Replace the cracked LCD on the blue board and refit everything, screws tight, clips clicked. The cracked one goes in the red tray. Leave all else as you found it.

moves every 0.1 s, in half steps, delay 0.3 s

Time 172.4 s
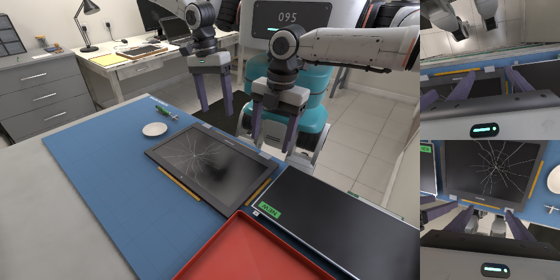C537 R505588394520596481429527565088e442502459 L539601369500600500572500431065e597526323

R543528451474502473460 L500516500500500502460
R542530454476502473460 L500508500500500500466
R531542465481502479460
R519552479488502488500e496548486
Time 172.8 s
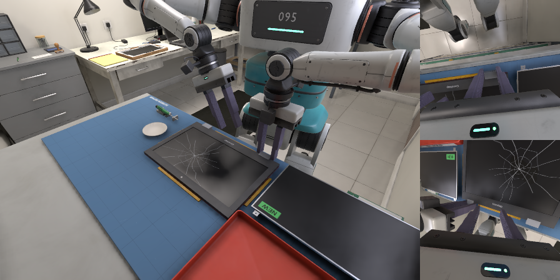C537 R515595383538585464438552558039e439512458 L539608369500600500572500431034e597530323

R509546491
R501534496498500498500
R498526498
R498524500
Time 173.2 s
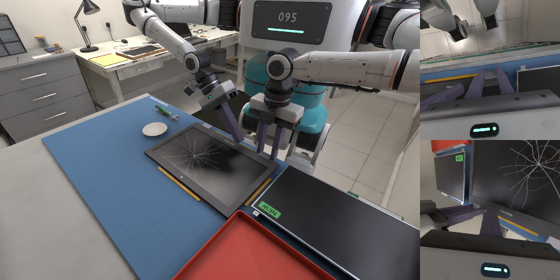C537 R520605378546577456445564553000e439522455 L539608369500600500572500431034e597530323

R498526500
hold
hold
L500502500
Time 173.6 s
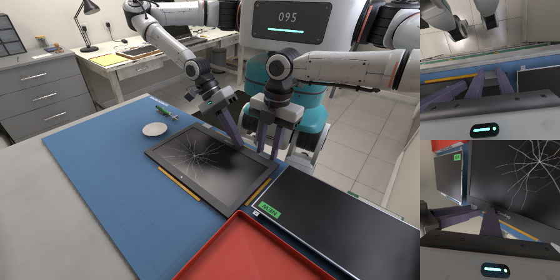C537 R520606378547575454445566552000e438525456 L539608369500600500572500431034e597530323

L500498500
L500492500
L500488500
hold
hold
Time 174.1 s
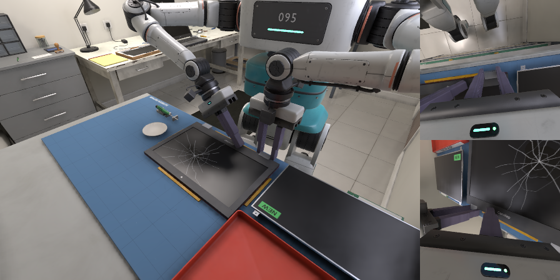C537 R520606378548575454445566552000e438525456 L539608369500600500572500431034e597530323

R498528498 L500484500
R498532498 L500482500
L500490498
hold
L499500496
hold
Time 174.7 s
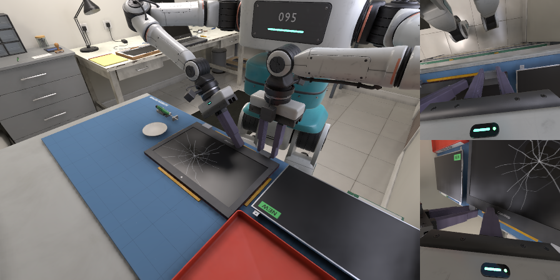C537 R520607378548575454445566551000e438525456 L539606370500600500572500430034e597529323

hold
hold
L499502496
L499502494
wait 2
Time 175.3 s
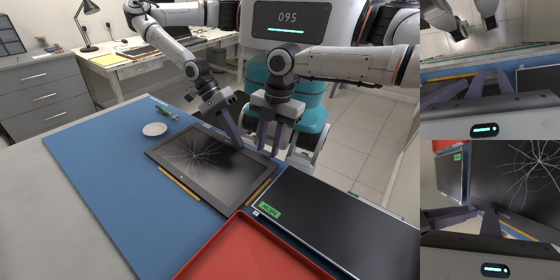C537 R520607378548575454445566551000e438525456 L539606370500600500572500431034e597529323

hold
R496502501 L488480486
R493474505509502505540 L471464470
R477464526514500514540e505444505 L450472449e488478502
R466466547519500521540e506432511 L435490431
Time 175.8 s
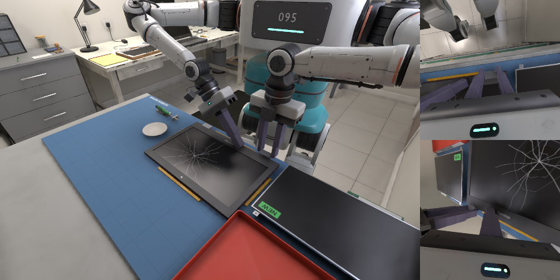C537 R520606378548575454445566551000e438525456 L539606369500600500572500430034e597528323

R460482556524500525540e508444511 L428500422
R456492559526500527540 L426502420
R456496561526500527524 L424502420
R456494561526500527500 L426500420
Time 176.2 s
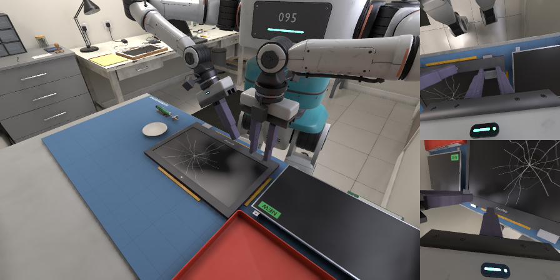C537 R515600385538585463439553559015e439513459 L527600356501600501572500431034e593525324

R456494561526500527500 L426502420
R456494559526498527500e514460488 L426502420
R458496559526498527500 L426502422
R459500554524500525500 L431504425
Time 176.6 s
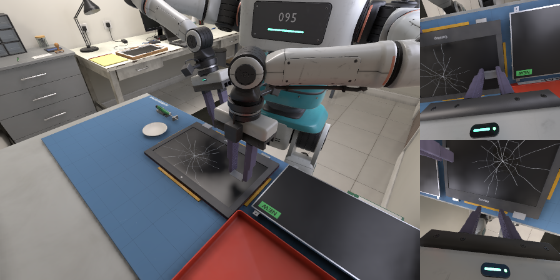C537 R505598398520596480431529567049e441506460 L511600339501600501572500431034e583527328

R471518539516500516500 L445522441
R486536518509500507500 L464540461
R497530507e495524482 L481544479
R500512500 L493534493
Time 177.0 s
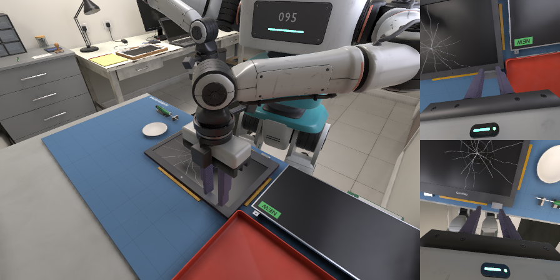C537 R496598410502600497428504569049e443500456 L496601323501600501572500431034e568529337

R500502500 L500518500
hold
hold
hold
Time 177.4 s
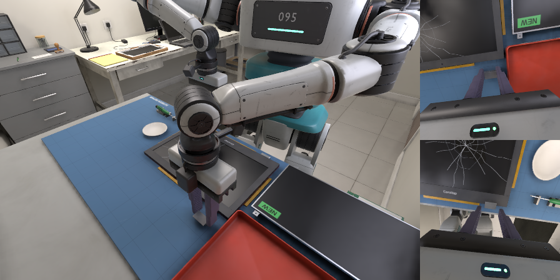C537 R495603411501600500428501569049e442503454 L492609319500600500572500431034e564533339

L500504500
L500502498
hold
L499500496500500500516
hold
